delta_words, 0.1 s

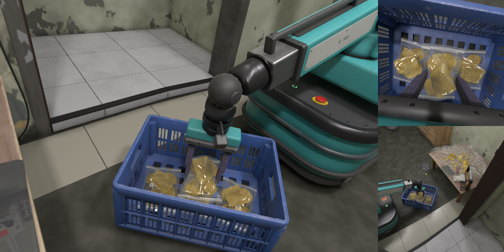R 106 523 485, -2 100 0, -99 -2 16, 74. Camera 633, 8 59 80, 99 -13 0

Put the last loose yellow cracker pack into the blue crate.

R down 32 open 40
